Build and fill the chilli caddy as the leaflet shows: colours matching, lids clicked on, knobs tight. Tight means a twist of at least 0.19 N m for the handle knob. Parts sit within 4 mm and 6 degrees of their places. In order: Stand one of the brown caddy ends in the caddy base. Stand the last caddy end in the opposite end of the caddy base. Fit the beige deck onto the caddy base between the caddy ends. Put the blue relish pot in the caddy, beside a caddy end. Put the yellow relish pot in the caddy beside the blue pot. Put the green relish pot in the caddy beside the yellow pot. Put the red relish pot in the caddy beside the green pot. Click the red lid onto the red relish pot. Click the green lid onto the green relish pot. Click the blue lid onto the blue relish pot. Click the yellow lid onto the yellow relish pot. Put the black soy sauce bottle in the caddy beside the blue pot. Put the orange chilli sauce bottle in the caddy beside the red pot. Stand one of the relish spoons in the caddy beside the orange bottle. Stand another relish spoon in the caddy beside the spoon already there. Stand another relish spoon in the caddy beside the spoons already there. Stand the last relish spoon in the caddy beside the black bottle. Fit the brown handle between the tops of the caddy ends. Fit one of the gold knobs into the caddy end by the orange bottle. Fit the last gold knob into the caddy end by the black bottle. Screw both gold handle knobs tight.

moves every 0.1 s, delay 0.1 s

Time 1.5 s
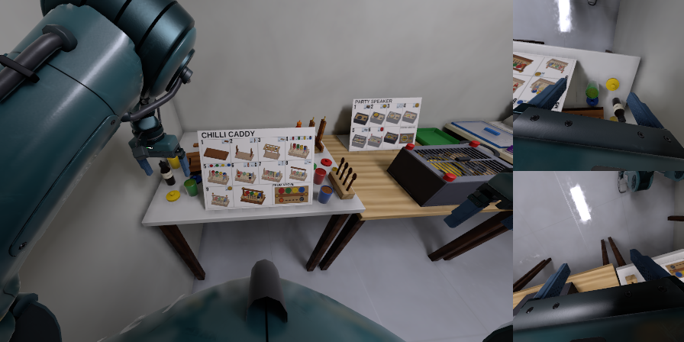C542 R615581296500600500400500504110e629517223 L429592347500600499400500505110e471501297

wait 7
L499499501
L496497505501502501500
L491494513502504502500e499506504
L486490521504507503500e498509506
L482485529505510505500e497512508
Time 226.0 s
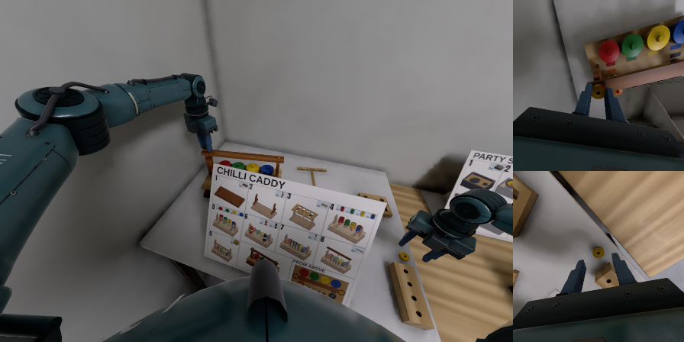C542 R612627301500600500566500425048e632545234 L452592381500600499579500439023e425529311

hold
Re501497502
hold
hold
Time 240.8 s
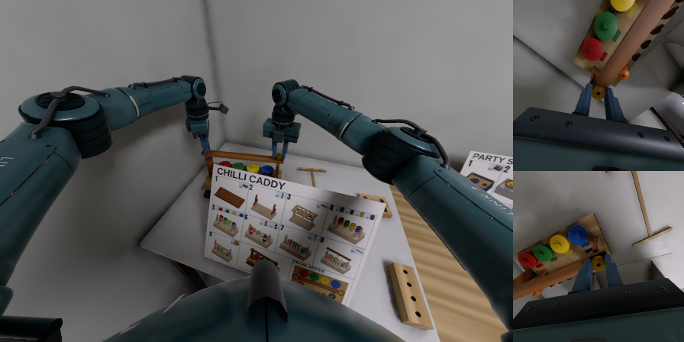C542 R518593370500600500584500446023e559544308 L452593381500600499496499400023e425531311

R499500500500557501500 L500500500500557500500
R499500500500557501500 L500500500500558500500
R499500500500557501500 L500500500500558500500
R500500500500558500500 L500500500500557500500e501500501
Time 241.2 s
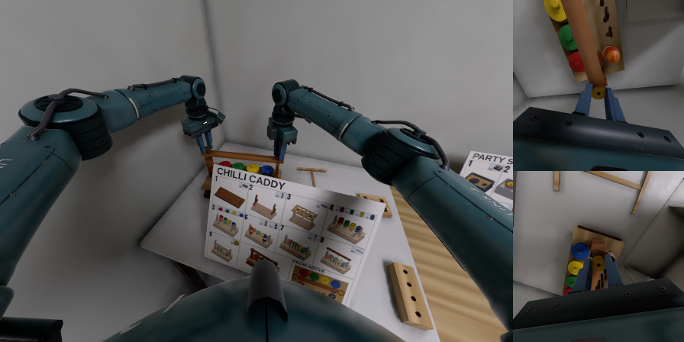C542 R517593370499600500526500404023e559544307 L452593381500600499430500429023e424532311

R500500500500558500500e500500500 L500500500499557500500
R500500500500557500500 L500500500500557501500
R500500500500557501500 L500501500500558501500
R500501500500557501500 L500501500500558500500
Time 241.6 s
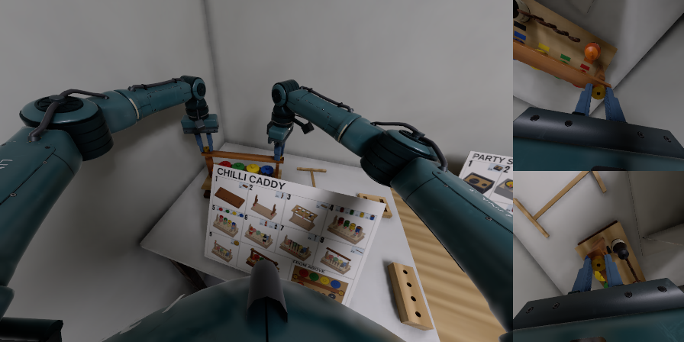C542 R517593370500600500446500416023e559545307 L452593381500600500400500504023e424532311

R500501500500558501500 L500500501500557500500
R499501500499558501500e499500500 L500500500500557500500e501499501
R499501500499557501500 L500501500500557501500
R500501501500557501500 L500501500500558501500
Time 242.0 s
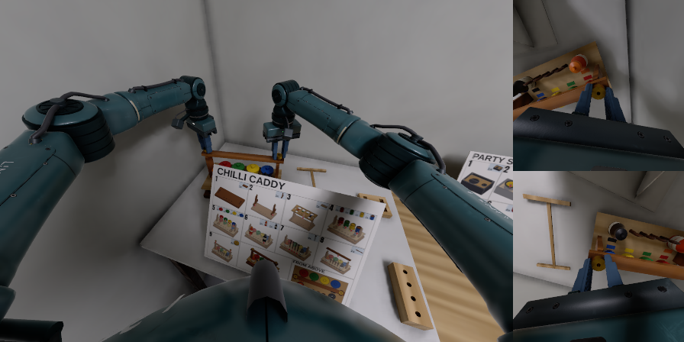C542 R517593370500600500400500494023e558546307 L452593381500600499444501583023e424533312

R499501501500557500500 L500500501500558500500
R499501501500557500500 L500501501500557500500e501499500
R500501500500558501500 L500500500500557500500
R501501500500558501500e502502500 L500500500500557500500
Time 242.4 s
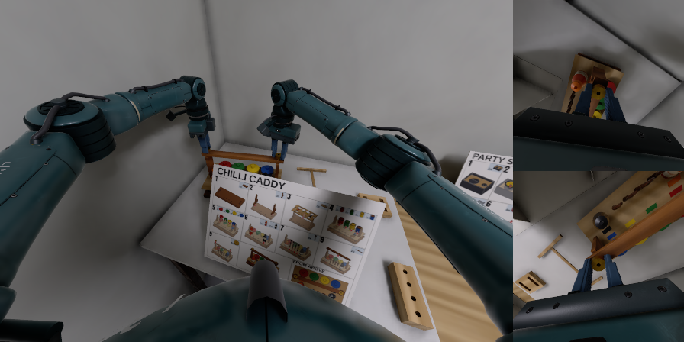C542 R517593370500600500422500562023e557547307 L452593381500600499514501599023e424533312

R500500501500557501500 L500501500500557500500
R500501501500557500500 L500501500500557500500
R500501500500557500500 L500501500500558500500
R500501500500554500515 L500501500500554500515e500501501
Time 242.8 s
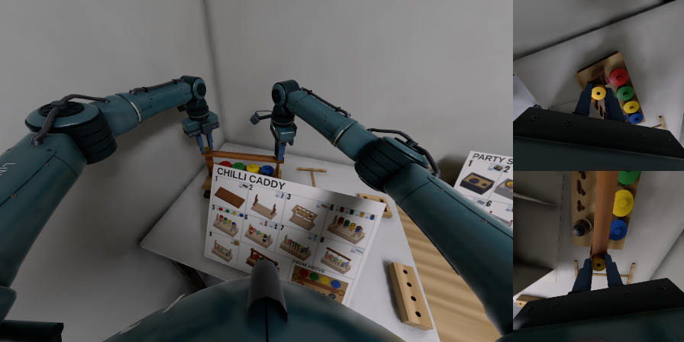C542 R517593370499600500504500600023e557549307 L452593381500600499588501547023e424535312

R500501500500534500513 L500501500500534500513
R500500500500513500500 L500501500500513500500
hold
hold
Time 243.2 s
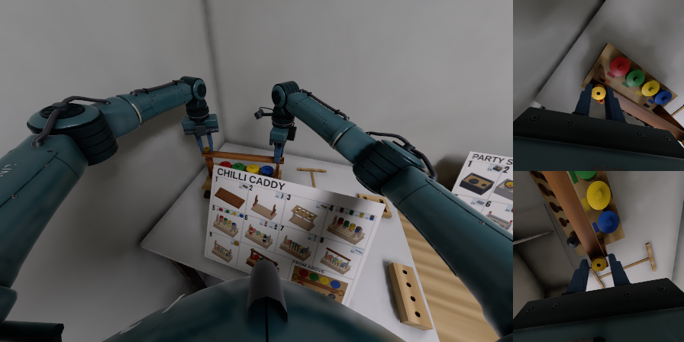C542 R517594370499600500534500594036e557550307 L452594381500600499598500518028e424535312

R500500500 L500500500
hold
hold
R500500500500477500500 L500500500500477500500
R500500500500454500500 L500500500500454500500
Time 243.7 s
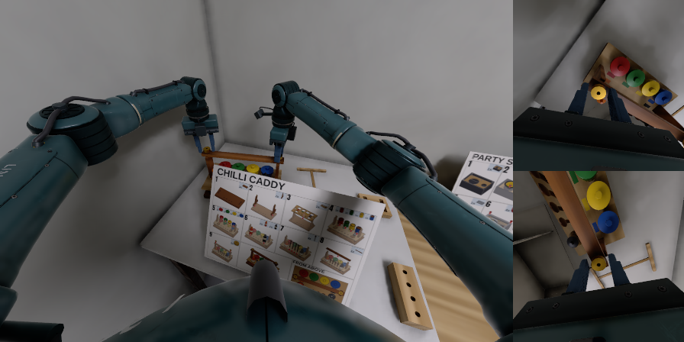C542 R517594370499600500531500595036e557550307 L452594381500600499598500521036e424535312

R500500500500443500500 L500500500500443500500e501497500
R500500500500443500500e503494501 L500500500500443500500
R500500500500443500500 L500499500500443500500
R500499501500443500500 L500499500500443500500
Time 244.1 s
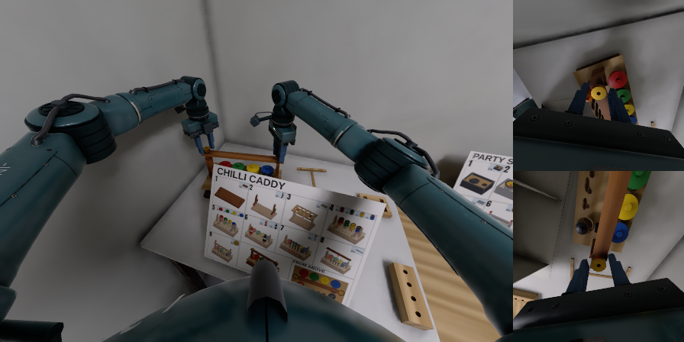C542 R517593370499600500452500588036e558547307 L452593381500600499552501585036e424534311

R500500500500443500500 L500500500500442500500e501499501
R500500500500443500500 L500501500500442500500
R501500500500443500500 L500500500500443500500
R500500500500443500500 L500500500500443500500e501496500
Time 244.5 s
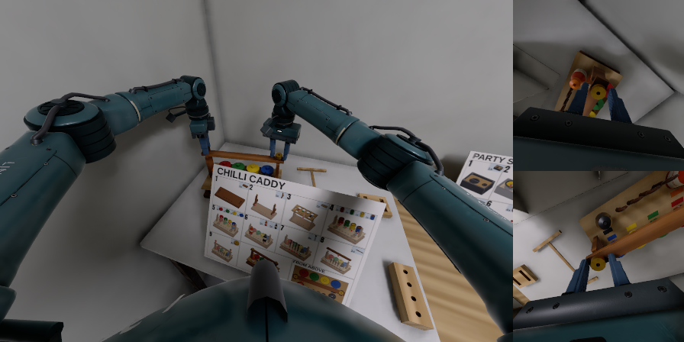C542 R517593370499600500403499524036e558547307 L452593381500600499471501596036e424534311

R500500500500442500500 L500500500500443500500
R500500500500442500500e502494500 L500500500500443500500
R500500500500443500500 L500500500500443500500
R500500500500443500500 L500500500500443500500
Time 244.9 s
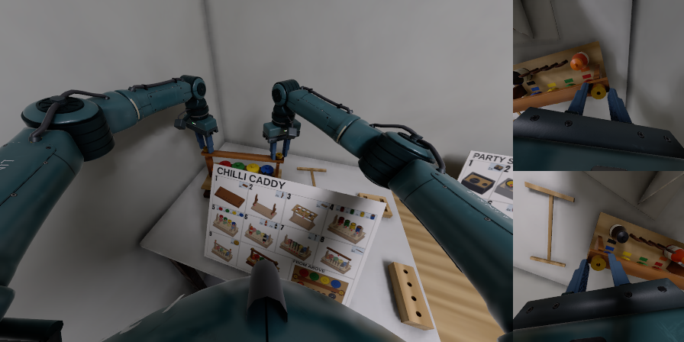C542 R517593370499600500418499443036e558545307 L452593381500600499410500543036e424532311

R500500500500443500500 L500500500500443500500
R500500500501443500500 L500500500500442500500e501496500
R500500500501443500500 L500500500500442500500
R500500500500443500500 L500499500500443500500
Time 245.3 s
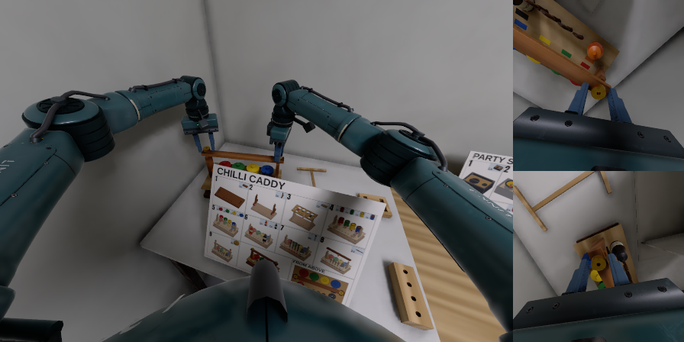C542 R517593370499600500486500401036e559545307 L452593381500600499408500461036e425532311

R500499500500442500500 L500500500500443500500
R500499500500443500500e501496500 L500500500500443500500
R500500500500443500500 L500500500500443500500
R500500501501443500500 L500500500500443500500e501497500
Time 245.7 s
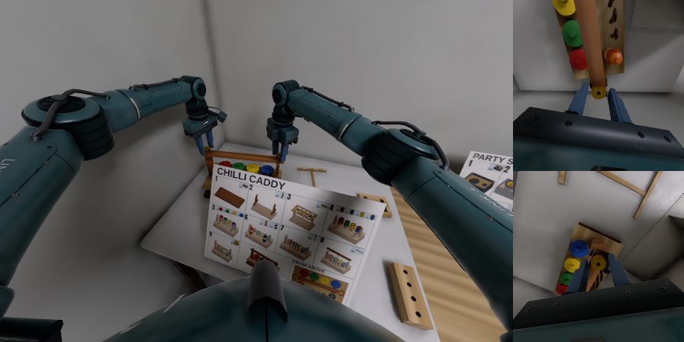C542 R517593370499600500564500423036e559544307 L452593381500600499467499406036e425532311

R499501500501443500500 L500501500500443500500
R500500500500443500500 L500500500501443500500
R500500500500443500500 L500500500500443500500e501497500
R500500500500446500500e501495500 L499499500500446500500
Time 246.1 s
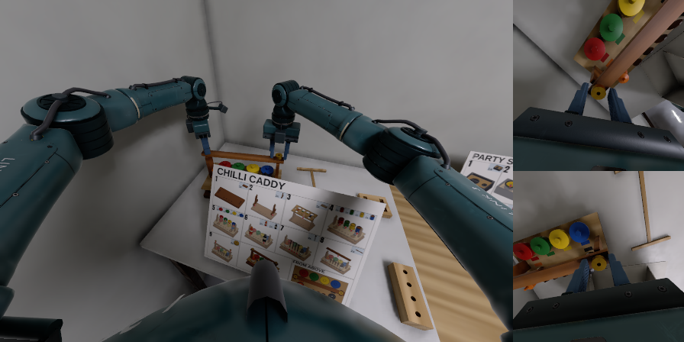C542 R517593370499600500600501496036e559543308 L452593381500600499547499412036e425531311

R501500500500466500500 L501499500500466500500
R501499500500487500500 L500500500500487500500
hold
R500500500500500500464 L500500500500500500464
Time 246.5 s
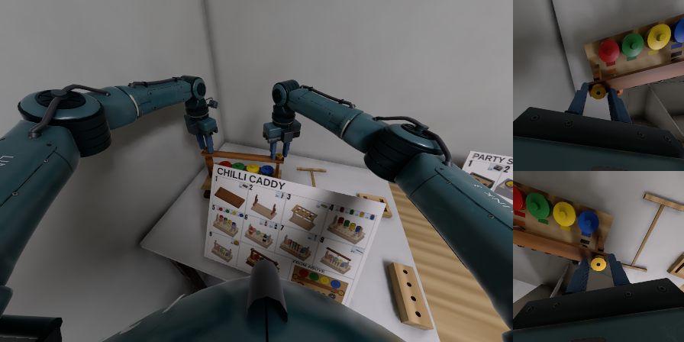C542 R517593370499600500593501537036e559542308 L452593381500600499579499438036e425530311

hold
hold
hold
hold
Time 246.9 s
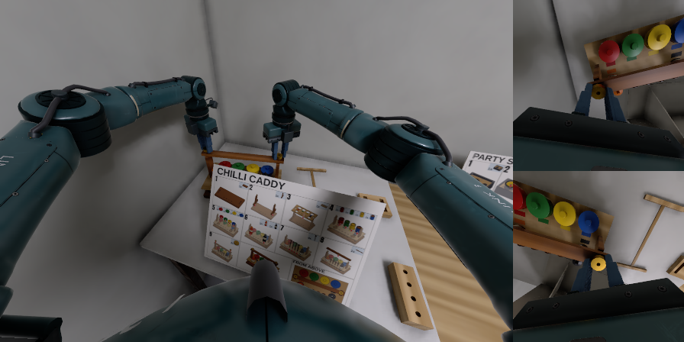C542 R517593370499600500593501537024e559542308 L452593381500600499579499438023e425530311

hold
R500500500500524500500 L500500500500523500500
R500501500500547500500 L500500500500547500500
R500500500500556500500 L500500500500557500500
R500500500500557500500 L500500500500557500500e500500500
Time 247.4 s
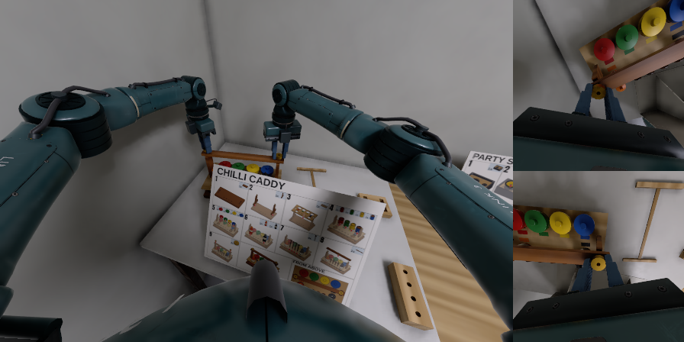C542 R517593370499600500600501494024e559543308 L452593381500600499546499411023e425531311

R500501500500557500500 L500500500500557500500
R500501500500557500500 L500500500500557500500
R499501500500557500500e500498500 L500500500500557500500
R499501500500557500500 L500500500500557500500
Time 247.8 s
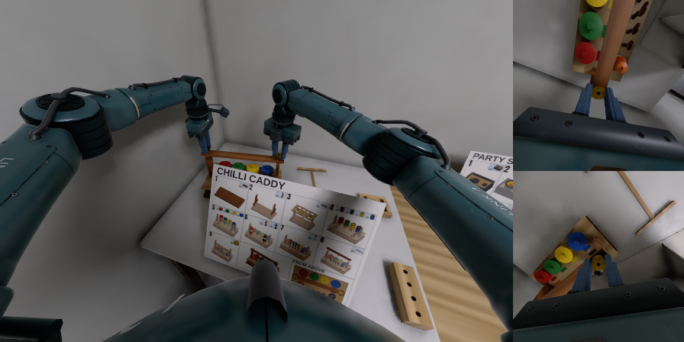C542 R517593370499600500563501423024e559543307 L452593381500600499465499406023e424532311

R500501500500558501500 L500500500500558500500e500500500
R500501500500558501500 L500500500500558500500
R500501500499557501500 L500500500500557500500
R500501500499557500500 L500500500500557500500e500500500
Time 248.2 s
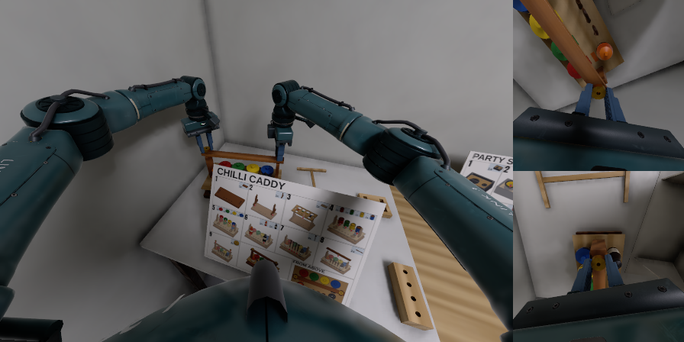C542 R517593370499600500484500401024e559544307 L452593381500600499407500463023e424533311

R500501500499557500500 L500500500500557500500
R500501500500557500500 L500500500500557500500
R500501500500557500500 L500500500500557500500
R500501500500558501500 L500500500500558500500e500499500
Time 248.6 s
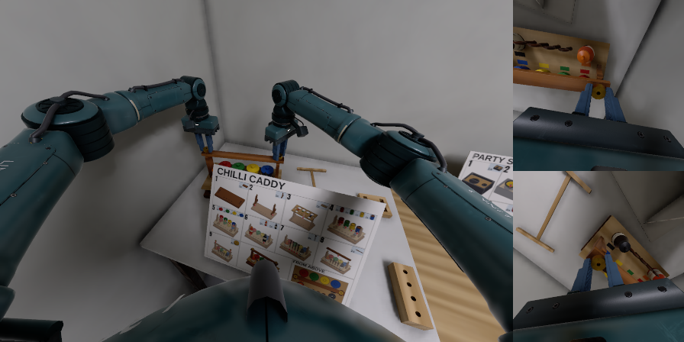C542 R517593370500600500423500437024e558545307 L452593381500600499406500534023e424533311

R500501500500558501500 L500500500500558500500
R499501500500557501500e499501501 L501500500500557500500
R499501500500557500500 L500500500500557500500
R499501500500557500500 L500500500500557500500
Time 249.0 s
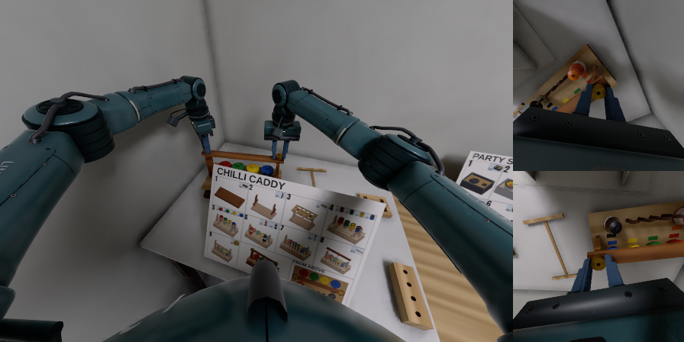C542 R518593370500600500403500525024e558547307 L452593381500600499473501596023e424534311

R499501500500557501500 L500500500500557500500
R500501500500557501500e500502500 L500500500500557500500e501500500
R500501500500557501500 L500500500500558500500
R500501500500558501500 L500500500500558500500
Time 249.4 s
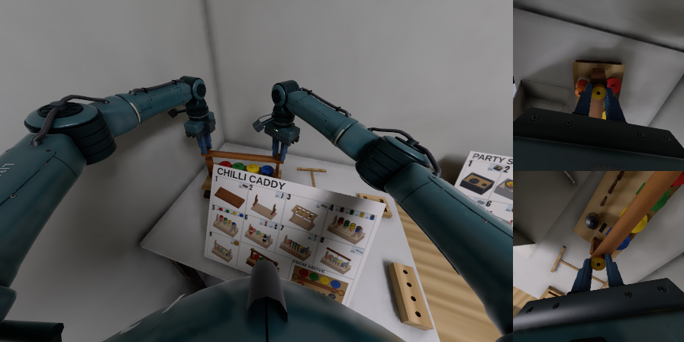C542 R517593370500600500454500589024e557548307 L452593381500600499553501585023e424534311

R500501500500557500500 L500500500500557500500
R499501500500553500514 L500500500500553500515e500500500
R500501500500534500512 L500500500500534500513
R500501500500513500500 L500500500500513500500
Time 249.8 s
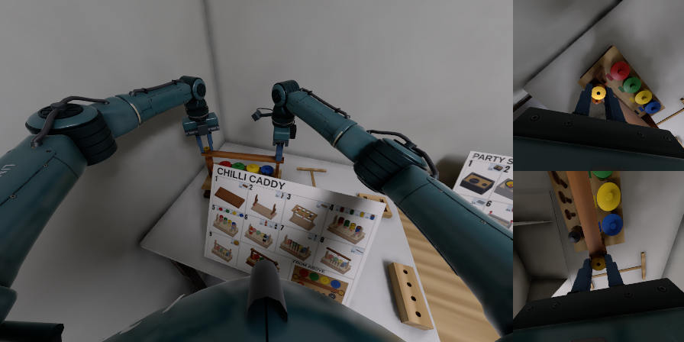C542 R517593370499600500529500596030e557550307 L452593381500600499597500523031e424535311

hold
R500499500500500500500
hold
R500500500
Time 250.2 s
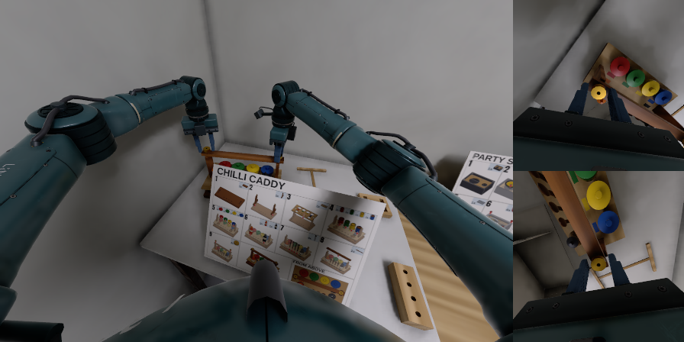C542 R517593370499600500534500594036e557550307 L452593381500600499598500518036e424535311

hold
hold
R500500500500477500500 L500500500500477500500
R500500500500454500500e502495501 L500500500500454500500e501498501
R500499500500444500500 L500500500500444500500
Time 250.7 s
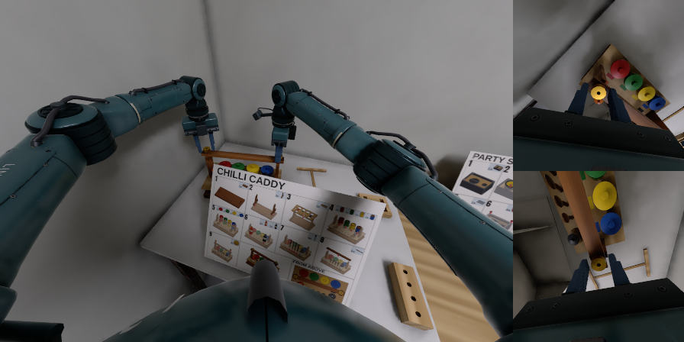C542 R517594370499600500502500600036e557549307 L452593381500600499587500549036e424534311

R500499500500443500500 L500500500500443500500
R500500500500442500500 L500501500500443500500e501497500
R500500500500442500500 L500500500500442500500
R501500500500443500500e503495500 L501499501500442500500
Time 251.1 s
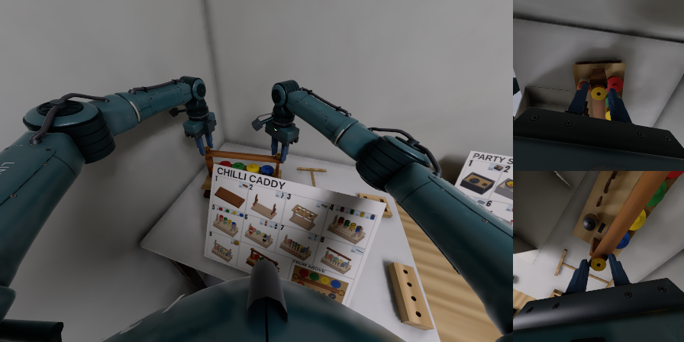C542 R517593370500600500427500569036e558547307 L452593381500600499523501597036e424533311

R500500500500443500500 L500500500500443500500
R500500500500443500500 L500501500500443500500
R499500500500443500500 L500501500500443500500
R500499501500443500500 L500500500500443500500
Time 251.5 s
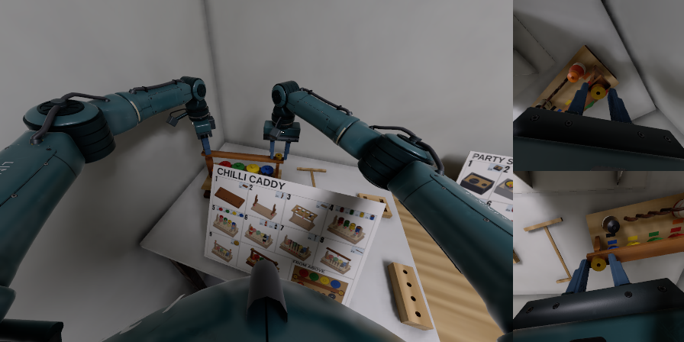C542 R517593370499600500400499492036e558546307 L452593381500600499443500582036e424534311

R500500500500443500500 L500500500500443500500e501498500
R500500500500443500500e502495500 L500500500500442500500
R500500500500442500500 L500499500500443500500
R501500500500443500500 L500499500500443500500
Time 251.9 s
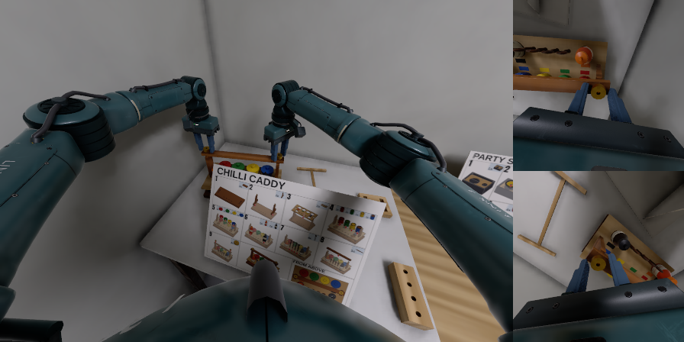C542 R517593370499600500439499421036e558545307 L452593381500600499401500513036e424533312

R500500500500443500500 L500500500500443500500e501497500
R500500500501443500500 L500500500500443500500
R500500500501443500500 L500499500500443500500
R500501500500443500500 L500500500500443500500e500497499
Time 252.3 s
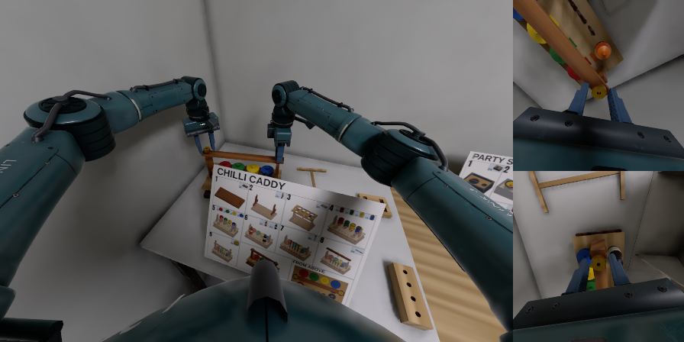C542 R517594370499600500517500402036e559545307 L452593381500600499424499435036e425533312

R500500501500443500500 L500501500500442500500
R500499500500443500500 L500500500501443500500
R500500500500443500500 L500500500501443500500
R500500500501442500500 L499499500500443500500e502495500
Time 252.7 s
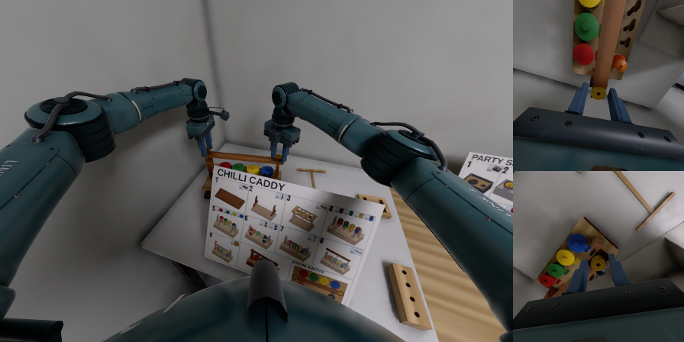C542 R517594370499600499585501447036e559545307 L452594381500600499497499400036e424533311

R500500500501442500500e502498501 L500500500500443500500
R501500500500443500500 L500500500500443500500
R500499500500447500500 L500499500500446500500
R499501500500466500500 L499501500500465500500
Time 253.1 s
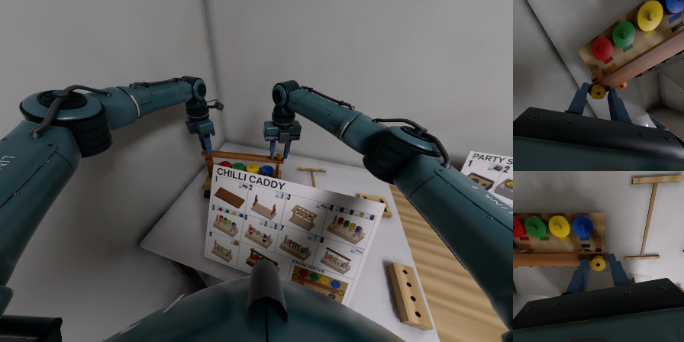C542 R517594370499600500597501526036e559543308 L452594381500600499571499430036e425530312

R500500500500487500500
hold
R500500500500500500464 L500499500500500500464
hold
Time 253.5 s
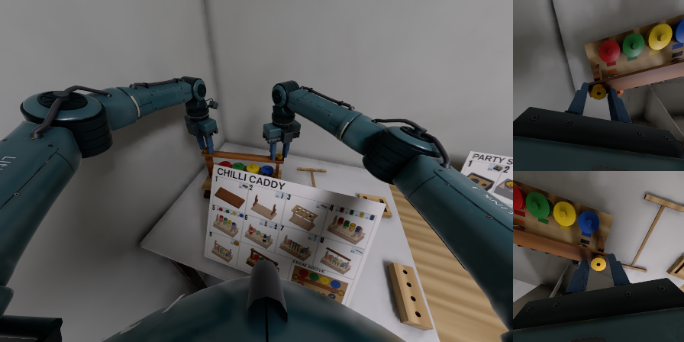C542 R517594370499600500593501537036e559543308 L452594381500600499579499438035e425530311

hold
hold
hold
hold
R500500500500524500500 L500500500500523500500
